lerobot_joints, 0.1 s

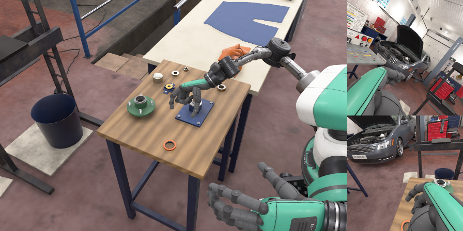R joints 121 49 -83 109 73 -58 98, 604 -38 1046, 17 68 -71, 97 -24 0, 48, tips 15 3 124, 15 87 122, 6 44 74, -10 40 66, -21 39 60. L joints 67 77 29 115 82 -88 91, 401 382 1322, 73 -64 -25, -68 -71 -17, 96, tips 15 12 123, 21 -106 124, 4 -106 125, -13 -107 122, -28 -104 102. Torso joints 132. Base. Camera 440 675 1763, 19 -68 -71, -97 -25 -1
{"right_j1.pos": 120.8, "right_j2.pos": 49.3, "right_j3.pos": -83.4, "right_j4.pos": 109.3, "right_j5.pos": 72.7, "right_j6.pos": -57.7, "right_j7.pos": 98.0, "right_grip.pos": 49, "right_thumb_x.pos": 15.4, "right_thumb_y.pos": 3.1, "right_thumb_z.pos": 123.8, "right_index_x.pos": 15.5, "right_index_y.pos": 87.4, "right_index_z.pos": 121.9, "right_middle_x.pos": 6.3, "right_middle_y.pos": 43.8, "right_middle_z.pos": 74.0, "right_ring_x.pos": -9.7, "right_ring_y.pos": 39.9, "right_ring_z.pos": 66.0, "right_little_x.pos": -20.9, "right_little_y.pos": 39.2, "right_little_z.pos": 60.1, "left_j1.pos": 66.8, "left_j2.pos": 76.8, "left_j3.pos": 28.8, "left_j4.pos": 114.6, "left_j5.pos": 82.2, "left_j6.pos": -88.2, "left_j7.pos": 90.8, "left_grip.pos": 100, "left_thumb_x.pos": 15.0, "left_thumb_y.pos": 12.0, "left_thumb_z.pos": 123.1, "left_index_x.pos": 21.1, "left_index_y.pos": -105.6, "left_index_z.pos": 124.2, "left_middle_x.pos": 4.0, "left_middle_y.pos": -106.2, "left_middle_z.pos": 125.3, "left_ring_x.pos": -12.6, "left_ring_y.pos": -106.9, "left_ring_z.pos": 121.5, "left_little_x.pos": -28.1, "left_little_y.pos": -104.4, "left_little_z.pos": 102.2, "t1.pos": 132.0, "forward.pos": 0.0, "left.pos": 0.0, "turn_left.pos": 0.0}

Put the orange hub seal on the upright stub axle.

{"right_j1.pos": 119.0, "right_j2.pos": 49.0, "right_j3.pos": -86.5, "right_j4.pos": 106.5, "right_j5.pos": 76.5, "right_j6.pos": -53.6, "right_j7.pos": 85.8, "right_grip.pos": 42, "right_thumb_x.pos": 15.4, "right_thumb_y.pos": 8.3, "right_thumb_z.pos": 117.6, "right_index_x.pos": 15.5, "right_index_y.pos": 82.4, "right_index_z.pos": 113.9, "right_middle_x.pos": 6.3, "right_middle_y.pos": 43.0, "right_middle_z.pos": 74.6, "right_ring_x.pos": -9.7, "right_ring_y.pos": 39.9, "right_ring_z.pos": 65.9, "right_little_x.pos": -21.3, "right_little_y.pos": 38.4, "right_little_z.pos": 60.7, "left_j1.pos": 67.3, "left_j2.pos": 77.9, "left_j3.pos": 28.3, "left_j4.pos": 114.1, "left_j5.pos": 82.9, "left_j6.pos": -87.6, "left_j7.pos": 90.9, "left_grip.pos": 100, "left_thumb_x.pos": 15.0, "left_thumb_y.pos": 12.0, "left_thumb_z.pos": 123.1, "left_index_x.pos": 21.1, "left_index_y.pos": -105.6, "left_index_z.pos": 124.2, "left_middle_x.pos": 4.0, "left_middle_y.pos": -106.2, "left_middle_z.pos": 125.3, "left_ring_x.pos": -12.6, "left_ring_y.pos": -106.9, "left_ring_z.pos": 121.5, "left_little_x.pos": -28.1, "left_little_y.pos": -104.4, "left_little_z.pos": 102.2, "t1.pos": 129.5, "forward.pos": -0.1, "left.pos": 0.1, "turn_left.pos": 0.0}
